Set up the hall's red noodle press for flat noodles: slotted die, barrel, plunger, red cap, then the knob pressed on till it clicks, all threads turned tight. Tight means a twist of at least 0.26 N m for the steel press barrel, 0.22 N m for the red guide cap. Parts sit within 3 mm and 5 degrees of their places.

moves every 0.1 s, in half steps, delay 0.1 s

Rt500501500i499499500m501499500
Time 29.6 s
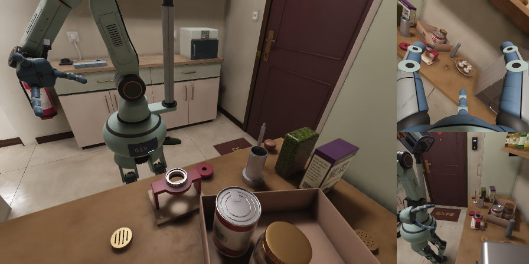C533 R400542370572507431431493428142t500418647i571541647m429541647e414479438

Rt500503500i495497501m505497501
Rt500510503i480488506m512493504
Rt500511503i480488505m513493503
Rt500511502i479488504m511494502
Rt500508501i479488501m508495500
Rt500507501i479489500m507496500
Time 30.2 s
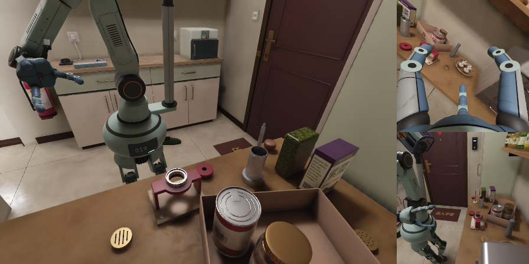C533 R400543370572507431431493428110t500431650i548527652m444533650e414479438

Rt500508500i481489498m507496499
Rt500507499i483490498m507496499
Rt500508499i484491498m507496499
Rt500510498i486492498m507496498
Rt500511498i486492497m506497498
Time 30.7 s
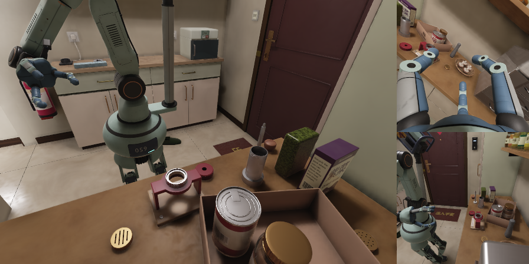C533 R400543370572507431431493428073t500443649i521512651m454526649e414479438

Ri488493496m504498498
Rt500504498m502499499
R507508492505500504500
R519518481511498510500
R536532464520498520500
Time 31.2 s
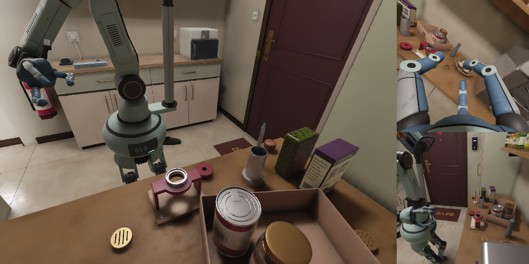C533 R401544368572510431432494427052t500453646i507504647m459524647e416478438

R550548448529498532500
R563558437534500542500
R566562434534502548500
R568564433529504549500
R567564432526506547500
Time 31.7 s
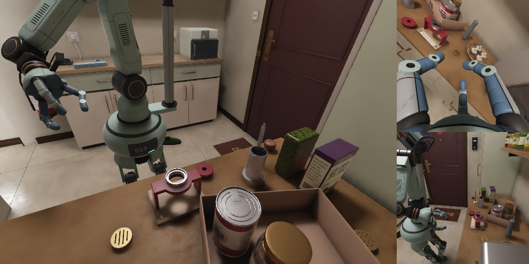C533 R416560353562552441435492425052t500453646i507504646m459524647e427477443

R565564432516508540500
R567566430503506529500
R567568432495506521500
R564570434490506518500
R564570434488504515500
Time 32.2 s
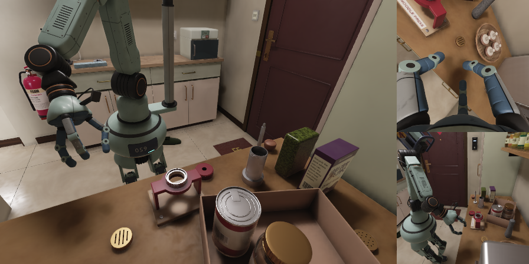C533 R434579333540571442435477428052t500453646i507504646m459524647e426479433

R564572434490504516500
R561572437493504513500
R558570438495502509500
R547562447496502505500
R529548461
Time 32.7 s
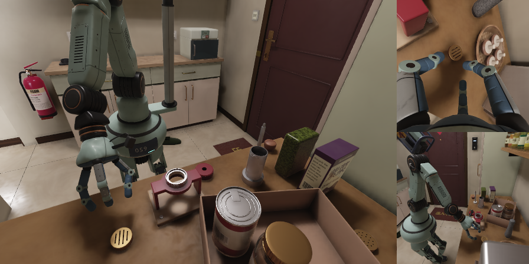C533 R451598316530571436436465431052t500453646i507504646m459524647e431488411

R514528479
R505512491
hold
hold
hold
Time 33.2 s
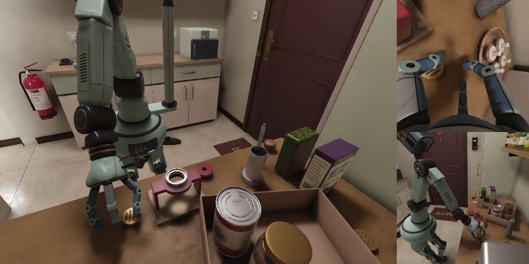C533 R453603311530571436436465432052t500453646i507504646m459524647e432491407

hold
R492492516501484490500
R485488537505468479500
R484496552504454472500
R491506554498446470500
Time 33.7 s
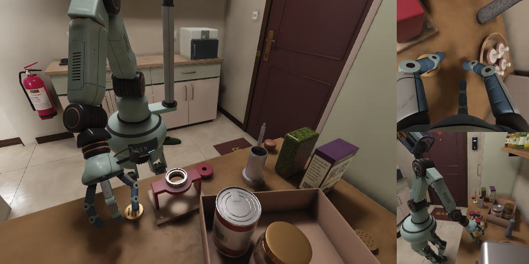C533 R452602315542569441442470424052t500453646i507504646m459524647e429490407

R508518531486450485500
R523530502477460500500
R529534489476470508500
R524528487482482508500
R513516492490492505500
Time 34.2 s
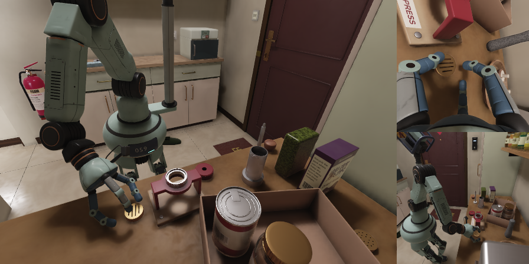C533 R457607321569558456475462411052t500453646i507504646m459524647e423498395

Rt500500501
R501504498t500496502
Rt500494502
Rt500491502
Rt500489502
R500506500499500502500t500487501
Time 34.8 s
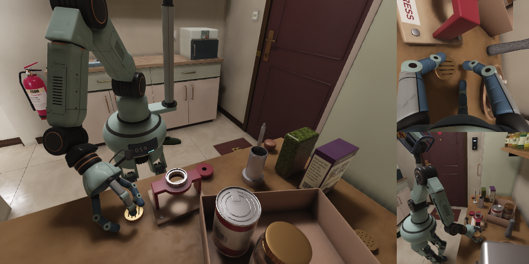C533 R457608320569557456478459411050t500455647i507504646m459524647e423499395

Rt500487500
Rt500487498
Rt500489497
R500506500t500494497
Rt500505499
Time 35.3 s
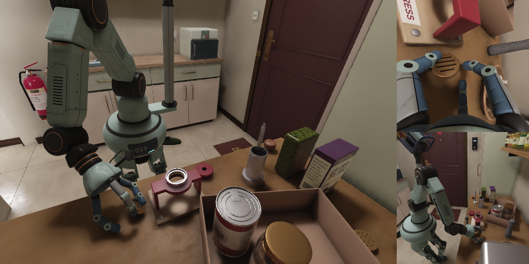C533 R458609321569558456478459411058t500443645i507504646m459524647e423499394

R500500500t500509501
R502502501t500508502
R503506499
R501508498t500502501
R498510499
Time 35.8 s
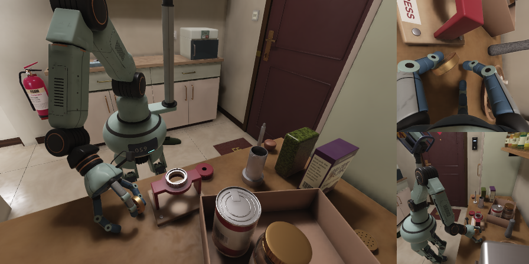C533 R458610320569558456478459412052t500452646i507504646m459524647e424500394

R499510502t500501500
R500500500
hold
hold
hold
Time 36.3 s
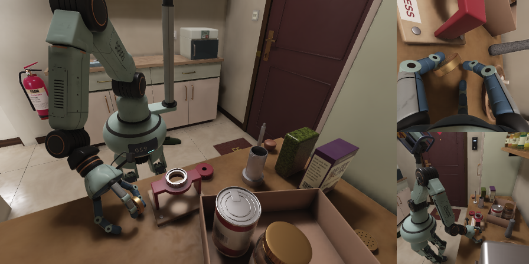C533 R458610320569558456478459412051t500453647i507504646m459524647e423500393

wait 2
R499490502
R501478503
R501472503
R500474500
R497482497
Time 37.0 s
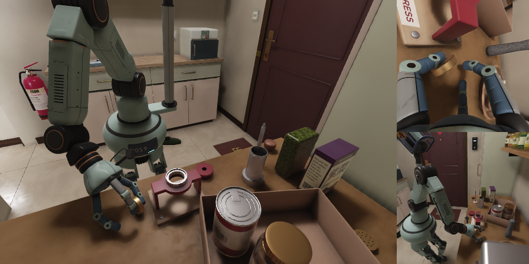C533 R458606321569558456478459412051t500453647i507504646m459524647e424497396

R494488492
R491496488
R490500486
R490500486
R489500488
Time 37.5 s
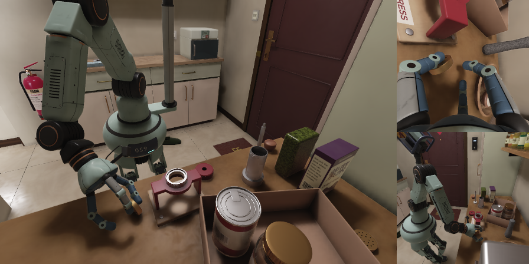C533 R456604318569558456478459411052t500453647i507504646m459524647e423497397

R491500490
R494500492
hold
hold
hold
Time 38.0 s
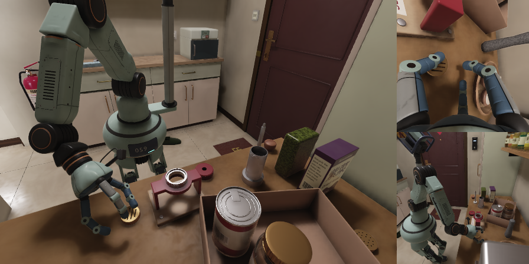C533 R454604316569558456478459412052t500453647i507504646m459524647e422498396

hold
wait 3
R502502511
R505506523
R508510526
R508516524
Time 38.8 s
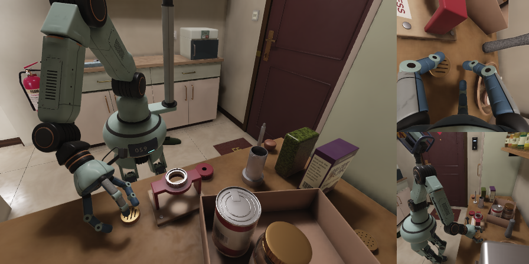C533 R455604318569558456478459412052t500453647i507504646m459524647e422497396

R505520517
R503522510
R502516505
hold
hold
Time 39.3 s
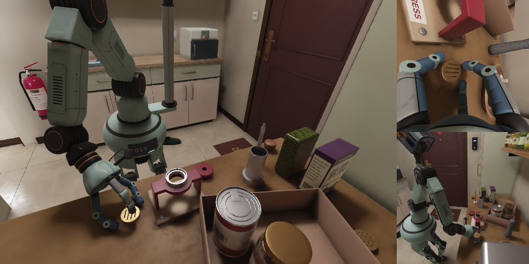C533 R456609322569558456478459412052t500453647i507504646m459524647e423498395

hold
hold
R498504499
R500506500
R501508498
R500510500
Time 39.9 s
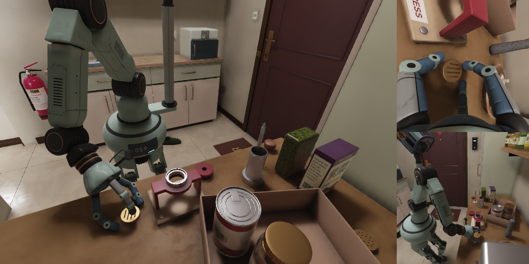C533 R456610322569558456478459412052t500453647i507504646m459524647e423499394

R500510500
R500500500
Rt500497501
Rt500496501
Rt500497501
hold
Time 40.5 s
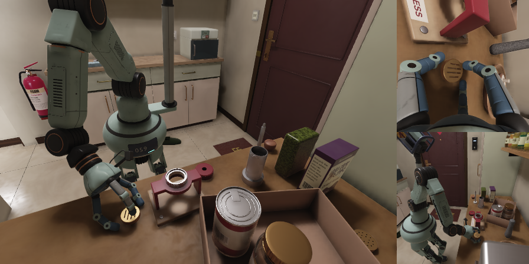C533 R456610322569558456478459411051t500453647i507504646m460524647e423499394

Rt500497500
Rt500505499i497498500m504497500
R500502500
R500504500t500505500m504497500
R500504500t500505500i498499500m504498500
R500504500t500505500m505498500
R500504500t500505500m505498500
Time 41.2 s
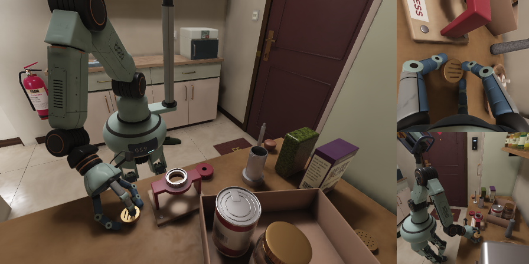C533 R456611322569558456478459412042t500459646i504502646m464521647e423500394

R500504500t500505500m505497500
R500504500t500505500m504497500
Rt500501500m501499500
Rt500504499i494496496m506496498
Rt500510497i486492491m514491495
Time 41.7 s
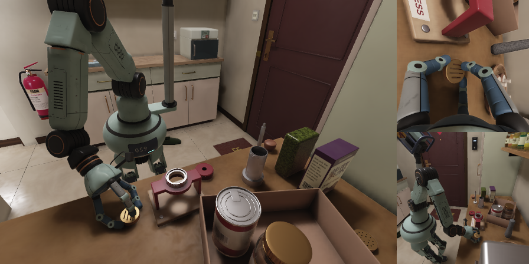C533 R456612323569558456478459411034t500465646i503502647m469519647e423500393

Rt500516495i481489485m521486491
Rt500515495i486492489m518487492
Rt500511497i494497496m513488495
Rt500513496i494497496m515487494
R499496502t500511497i497498498m513488495
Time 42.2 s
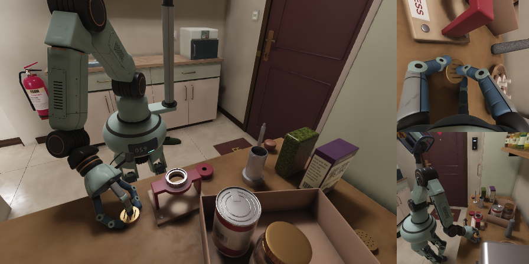C533 R456612322569558456478459412034t500467646i493496640m472519646e423500393

R498478506
R492458516500502500500
R485434535498504499500m512487495
R484416550500506500500t500513496i495498497m514486494
R498408552500506500500t500515495i493497495m516484493
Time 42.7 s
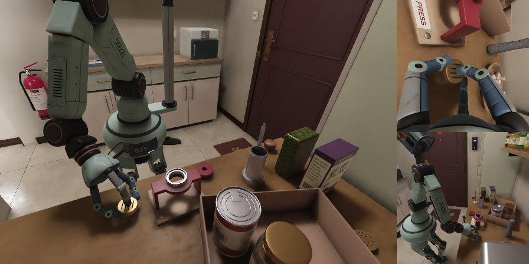C533 R454601328568557454476459412034t500467646i494496640m471519646e423490407

R522404546500506500500t500516495i492496494m518483492
R551410529500508500500
R574424513500508500500
R591448507500506500500t500517494m518483491
R600474506500506500500
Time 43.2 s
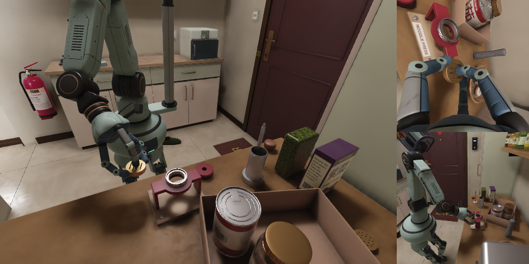C533 R466577336564558449470458414034t500467646i493496640m471518646e429480432

R598506505501506498500
R583532504501506498500
R548544502500504500500i493497495m518482491
R521542501
R504524499
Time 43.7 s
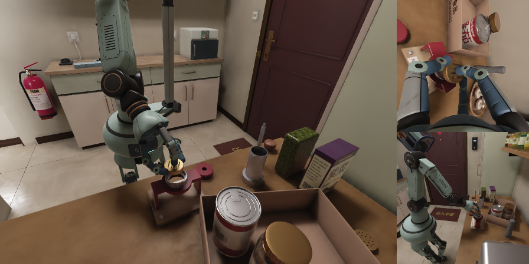C533 R487582337561558446465459416034t500467646i493496640m471518646e434482427

R500506500
Ri494497495m517481491
hold
hold
hold
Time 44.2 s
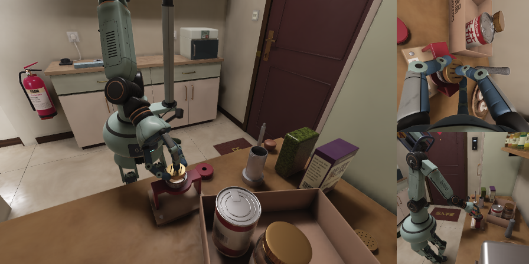C533 R487584337562558446465459416034t500467646i493495640m471517646e434482426

R501504496
R503508497i495498496m517481491
R503508499
R500508500
R498510499
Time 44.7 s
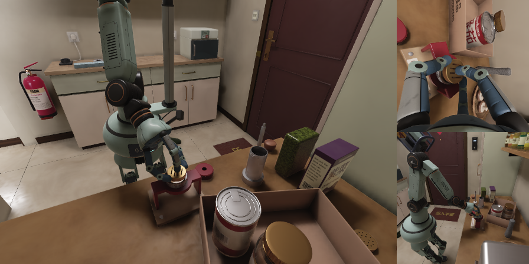C533 R488585337562558446465459416034t500467646i493495640m471517646e435482425

R500510500
R500510500i496498497
R500500500
hold
hold
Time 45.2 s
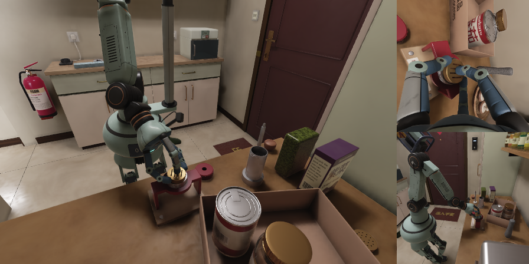C533 R487587337562558446465459416034t500467646i493496640m471518646e435483424

Ri496499498m516480491
hold
hold
Rt500516495i497499498m517481492
Rt500508498i498499499m508492497
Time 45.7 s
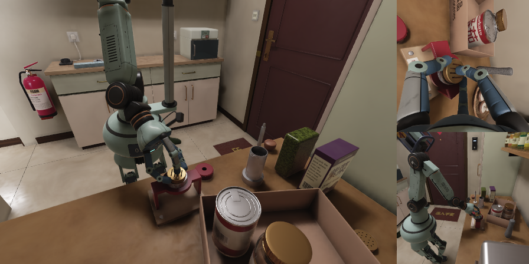C533 R487587337562558446465459416034t500467646i493496641m471518646e435483424

Rt500499500i501500500m499500500
Rt500498500i502501500m498501500
R500496500499500502500t500496500i504502500m496502500
R500480500494496504500t500488500i519511503m490505500
R504456501490490509500t500482500i534520505m485507500
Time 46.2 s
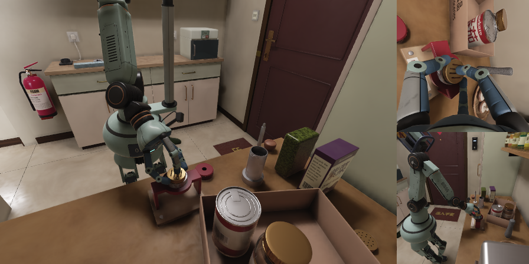C533 R488586336561558446466458416037t500463646i495497641m468520647e435482425

R517430506485478518500t500490500i538522505m491504500
R532410511479466529500t500499500i528517503m499500500
R549406517472454537500t500507500i516509501m505497500
R564410523468444542500m505497500
R577420527466436543500
